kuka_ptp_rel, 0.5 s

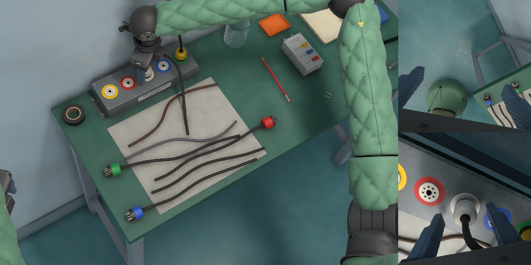R joints -35 116 26 99 109 -75 27, 724 -596 81, 0 0 -100, -13 -99 0, 59. L joints 116 16 -98 70 -67 98 -125, 876 -34 319, 0 0 -100, 0 -100 0, 110. Torso joints 527. Camera 504 235 1424, 2 -45 -89, -97 -22 9

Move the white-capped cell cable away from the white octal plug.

R: PTP_REL {A1 4.54, A2 2.78, A3 -5.07, A4 0.55, A5 3.52, A6 1.43, A7 44.58}
